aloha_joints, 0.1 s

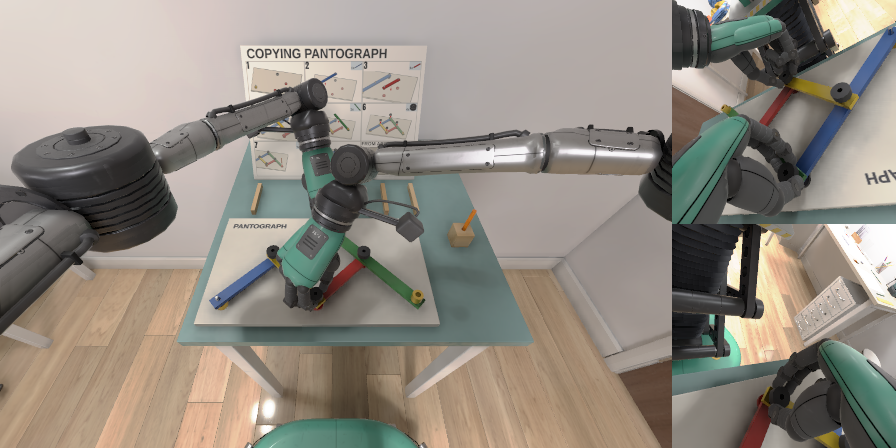R joints 101 26 -106 102 124 -61 -76, 357 33 56, 1 -1 -100, -73 68 -1, 16, tips 15 32 124, 23 62 125, 6 64 125, -10 40 62, -21 40 56. L joints 91 5 -91 39 116 -104 -124, 526 33 55, 0 0 -100, 94 33 0, 13, tips 21 -34 123, 24 -61 125, 5 -62 125, -10 -43 56, -22 -42 51. Torso joints 209. Base. Head 0 40. Camera 155 0 473, 64 0 -77, 0 -100 0
[1.582, 0.085, -1.592, 0.687, 2.030, -1.808, -2.166, 0.13, 0.021, -0.034, 0.123, 0.024, -0.061, 0.125, 0.005, -0.062, 0.125, -0.010, -0.043, 0.056, -0.022, -0.042, 0.051, 1.755, 0.459, -1.849, 1.772, 2.166, -1.060, -1.328, 0.16, 0.015, 0.032, 0.124, 0.023, 0.062, 0.125, 0.006, 0.064, 0.125, -0.010, 0.040, 0.062, -0.021, 0.040, 0.056, 0.209, 0.000, 0.000, 0.000, 0.001, 0.705]

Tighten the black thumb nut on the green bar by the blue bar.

[1.582, 0.073, -1.594, 0.670, 2.028, -1.814, -2.181, 0.00, 0.007, -0.055, 0.114, 0.021, -0.049, 0.121, 0.006, -0.052, 0.121, -0.011, -0.043, 0.056, -0.021, -0.041, 0.051, 1.858, 0.571, -1.969, 1.964, 2.019, -0.716, -0.838, 0.01, 0.017, 0.051, 0.117, 0.022, 0.053, 0.122, 0.006, 0.054, 0.121, -0.010, 0.040, 0.059, -0.021, 0.040, 0.054, 0.209, 0.000, 0.000, 0.000, 0.001, 0.705]
